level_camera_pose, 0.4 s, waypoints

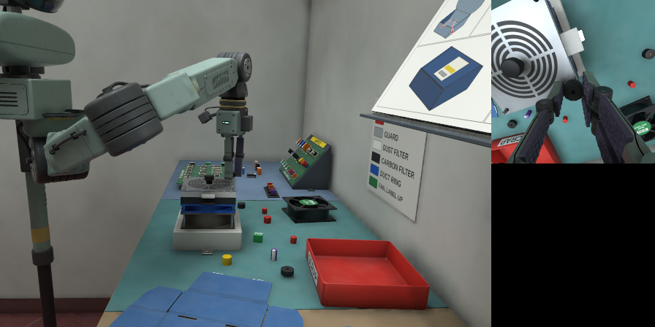R -29 211 913, 0 100 0, 30 0 95, 23. Base. Camera 366, 1 21 98, 100 -3 0
R493553478500600500530500595023 B500500500

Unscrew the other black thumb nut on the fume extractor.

R493553478500600500444500583016
